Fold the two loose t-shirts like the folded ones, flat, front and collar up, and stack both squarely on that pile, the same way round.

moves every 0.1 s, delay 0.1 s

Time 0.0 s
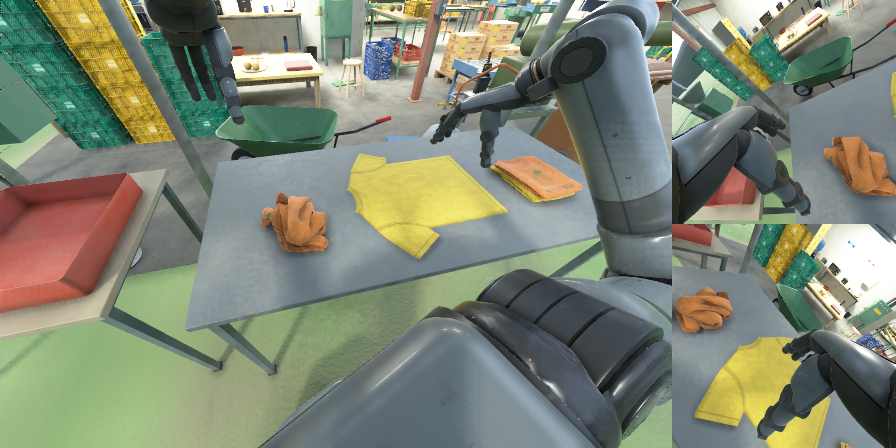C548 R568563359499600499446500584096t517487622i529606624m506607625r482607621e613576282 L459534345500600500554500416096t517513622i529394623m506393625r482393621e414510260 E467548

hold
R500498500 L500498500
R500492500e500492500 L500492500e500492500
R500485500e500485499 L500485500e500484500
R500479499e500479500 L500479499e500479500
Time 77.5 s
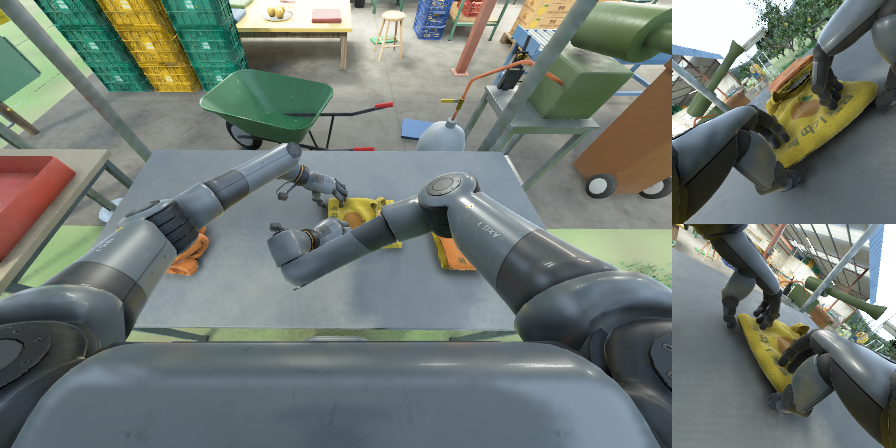C558 R500657335520596518574473562043t517518624i526577624m506577624r485578621e552578308 L499656368527596499404527505045t517484623i526423624m506422624r485423621e425585300 E500558

R505503504i500496500m500495500r500495500 L504503500i500504500m500504500r500504500
R505503504t500504500i500496500m500495500r500495500 L505503500t500496500i500504500m500504500r500504500
R504503503t500504500i500496500m500495500r500494500 L504503500t500497500i500504500m500504500r500504500
R504503503t500504500i500496500m500495500r500494500 L504503500t500497500i500504500m500504500r500504500
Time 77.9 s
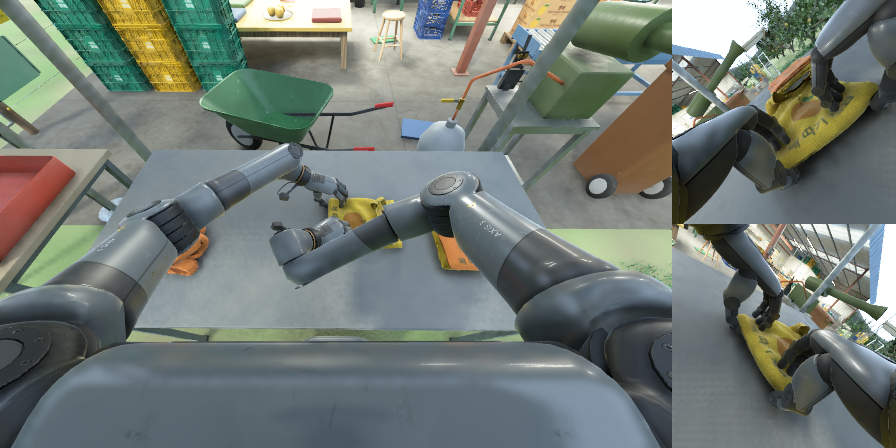C558 R501657336520596518574473562034t517522624i526572624m506571624r485572621e553578308 L501656368527596498404527505036t517480623i526427624m506427624r485428621e426586300 E500558

R504503503t500504500i500496500m500495500r501494500 L504503500t500497500i500504500m500504500r500504500
R504503503t500504500i500496500m500495500r501494500 L504503500t500497500i500504500m500504500r500504500
R504503503t500504500i500496500m500495500r501494500 L504503500t500497500i500504500m500504500r500504500
R504503503t500504500i500496500m500495500r501494500 L504503500t500497500i500504500m500504500r500504500
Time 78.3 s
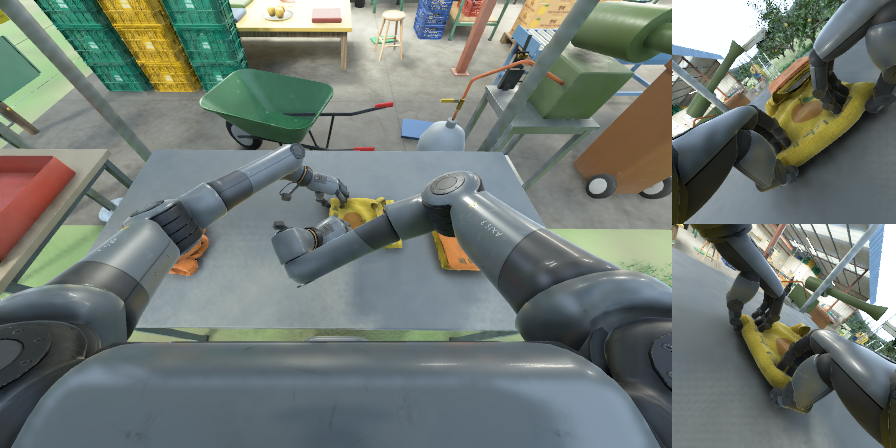C558 R502658336521596518574473562023t517527624i525567624m506565625r486564621e553577308 L502656368527596498404527505028t517476623i525432624m506432624r486433621e427586300 E500558

R504502503t500504500i500496500m500495500r501494500 L503503500t500497500i500504500m500504500r500504500
R505502503t500504500i500496500m500495500r501494500 L503503500t500497500i500504500m500504500r500504500
R504502503t500504500i500495500m500495500r501494499 L504503500t500497500i500504500m500504500r500504500
R503503502t500505500i500495500m500495500r501494499 Lt500496500i500504500m500504500r500504500e502498502
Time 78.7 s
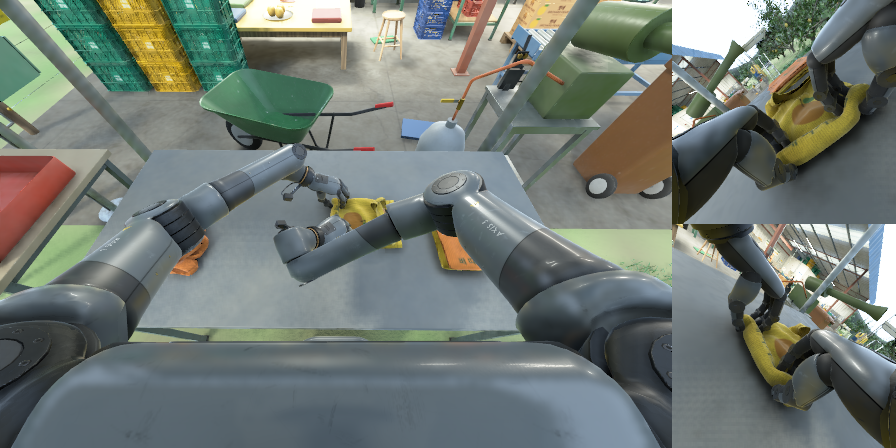C558 R503658337521596518574472562014t517531624i525562625m506560625r487558622e554577308 L503656368527596498404527505021t517474623i525436624m506436624r486438621e427586300 E500558

Rt500505500i500495500m500495500r501494499 L502504500i500505500m500505500r500504500
Rt500506500i499495500m500494500r500495500 Lt500496500i500505500m500505500r500504500
Rt500507499i499494499m500494499r500495500 Lt500496500i499505500m500505500r500504500
Rt500502499i499493499m500498499 Lt500495500i499506500m500506500r500505500
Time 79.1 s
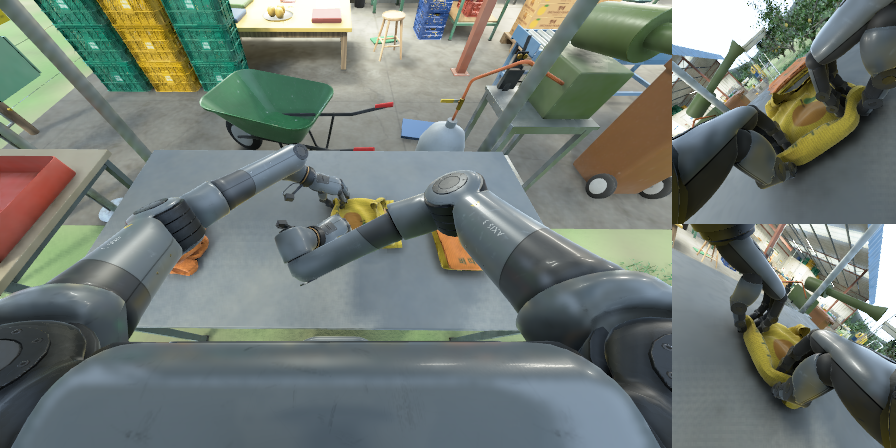C558 R503658338521596518574472561008t517533624i525559625m506556626r487552621e554577308 L504657368527596499404527505015t517472623i525440625m506440625r486443621e428585301 E500558

Ri499492499 Lt500494500i499507499m500506499r500505500
Rt500507498i500497498m500496498 L500504500t500499500i499508499m500507499r500505500
Rt502523493i499489495m500492497 Li499508499m500507499r500505500
Rt504537484i499482491m500488495 Li500503499m500507499r500504500
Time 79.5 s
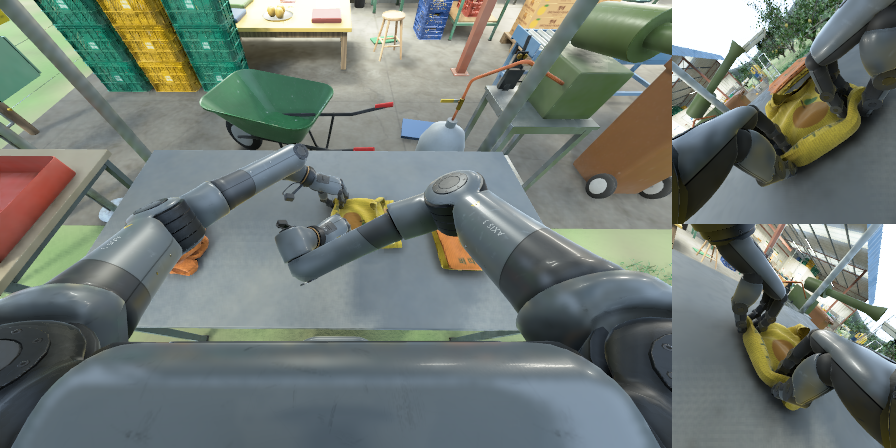C558 R504658338521596518574472561007t517532624i524555626m506555625r487550622e554577308 L504656368527596499404527505011t517472624i524444626m506444625r487448621e428585301 E500558

Rt506543477i498477488m500486493 Lt501484496i499509496m500504497
Lt503468489i499517492m500508495r500502500
Lt506456480i498524488m500511493
Lt506459480i498524488m500512494
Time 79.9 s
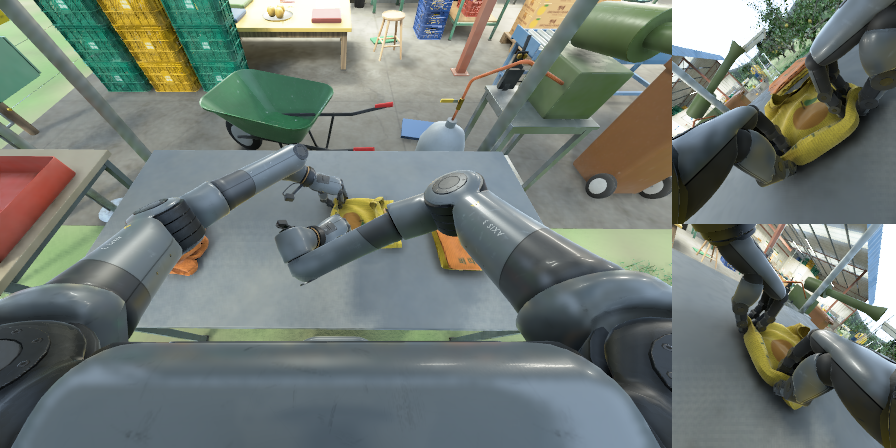C558 R504658338521596518574472561003t516536624i524555625m506555625r487550622e554577308 L504656368528596499404528505005t517468624i524447625m506446625r487452621e428585301 E500558

hold
Lt505461479i498526487m500513493
Lt506460479i498527487m500514493
hold
R501501501 L499502500
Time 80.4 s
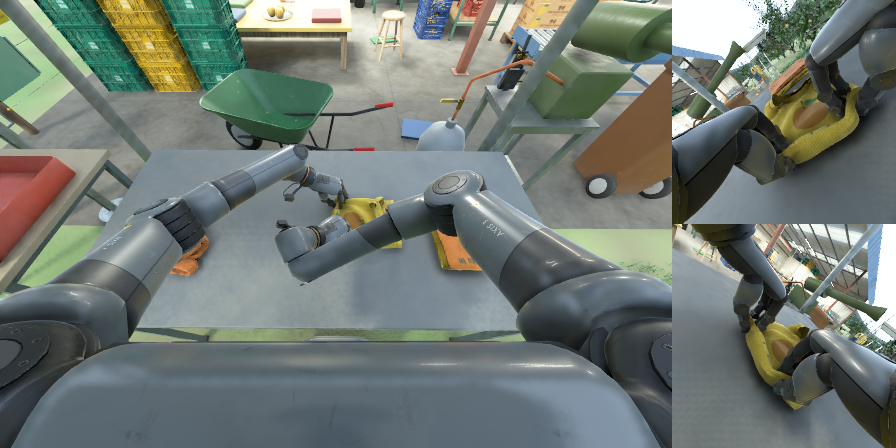C558 R504658338521596518574472561003t516536624i524555625m506555625r487551622e554577308 L504656368528596499404528505003t517466623i524446626m506446625r487452621e428585301 E500558

R500499501 L499499500i498528487m500515493
R500498500 L499498500t506459479
R500497500 L499498501i498528486
R500497500 L499498501t506458478i498527486m500515492
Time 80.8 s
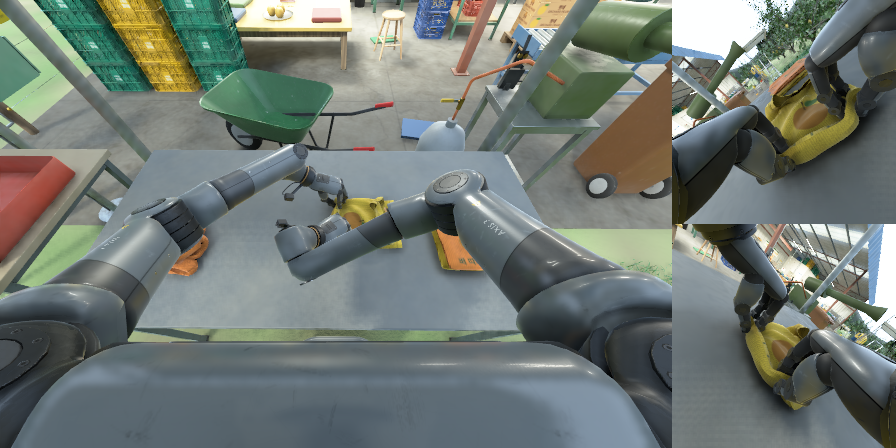C558 R504657338521596518574472561003t516536624i524555625m506555626r487550622e555577308 L504656367528596498404528505003t517466624i524448625m506447625r487452621e427585300 E500558

R500497500t507541478 L500497500
R500496500 L500496500
R500494500i498477489m500485492 L500495500
R502491500 L502491500
